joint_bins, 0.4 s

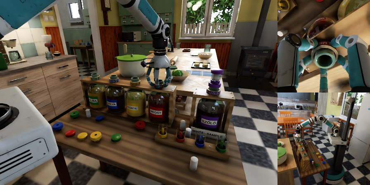R joints -4 48 73 0 59 -19, 717 51 219, 0 0 -100, 92 39 0, 56, tips 0 -35 145, 35 -10 146, 22 30 146, -21 29 146, -32 -10 145. Torso joints 693. Base. Camera 117 -390 491, 65 65 -40, 69 -72 -3

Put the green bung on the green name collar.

122 104 144 128 137 133 111 128 123 128 132 126 128 130 130 129 125 131 128 123 126 128 128 128 128 128
